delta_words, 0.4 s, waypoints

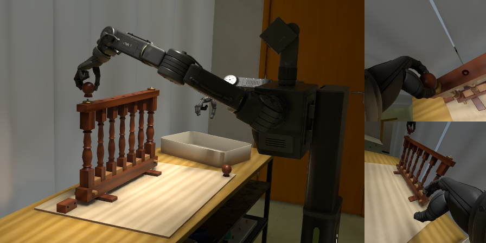R 122 384 2193, -16 92 -36, -95 -25 -20, 50, tips 12 8 105, 20 70 105, 5 70 105, -8 34 55, -18 33 50. L -325 220 1724, 0 100 0, 97 0 -25, 38, tips 13 -13 105, 20 -63 105, 6 -64 105, -9 -36 47, -18 -35 43. Base. Camera 658, 1 19 98, 100 -4 0

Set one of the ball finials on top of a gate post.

R right 0 open 1t500500500i500500500m500500500r500500500l500500499 L left 1 down 3 near 3 close 15t501484497i499508498m500508498r500500500l500500500 B500500500
